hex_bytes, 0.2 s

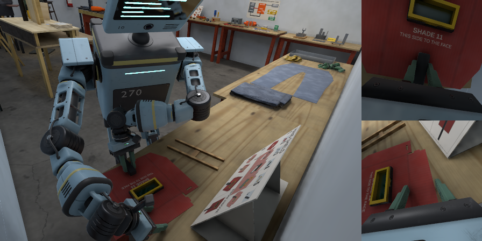R -34 630 426, 54 67 51, 64 7 -76, 67. L -163 626 643, 20 95 -25, -76 -1 -65, 27. Base. Camera 1468, 4 52 85, 100 -7 0

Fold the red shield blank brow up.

7F07AA81380080080064A800800800800800800FFF800800800
